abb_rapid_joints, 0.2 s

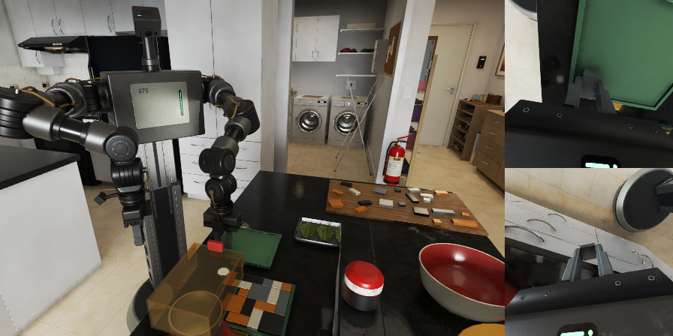R joints 94 29 -113 104 -69 -1 92, 499 -220 1012, 0 0 -100, -95 30 0, 25. L joints 83 -7 -114 54 -67 7 102, 579 12 938, 0 0 -100, 79 62 0, 25. Torso joints 883. Base. Camera 1250 -332 1496, -77 52 -36, 56 83 0
T_ROB_R: MoveAbsJ [94.4,29.2,-113.0,104.4,-68.9,-1.3,91.6], vmax, fine, tool0;
T_ROB_R: g_MoveTo 24.8;
T_ROB_L: MoveAbsJ [82.6,-7.4,-113.5,53.5,-67.0,7.0,102.1], vmax, fine, tool0;
T_ROB_L: g_MoveTo 24.8;
Set_torso [883.4];
Set_base [0.0,0.0,0.0];

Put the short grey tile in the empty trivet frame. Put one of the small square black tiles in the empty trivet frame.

T_ROB_R: g_MoveTo 20.9;
T_ROB_L: MoveAbsJ [81.9,-8.2,-114.1,51.6,-66.6,7.3,101.3], vmax, fine, tool0;
T_ROB_L: g_MoveTo 21.1;
